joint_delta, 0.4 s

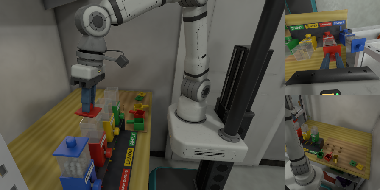R joints -39 11 101 1 57 40, 454 330 332, 13 13 -98, 2 99 13, 19. Torso joints 504. Base. Camera 275 688 549, 6 -90 -43, -100 -8 2

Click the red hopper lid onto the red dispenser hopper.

R503503522503471478493
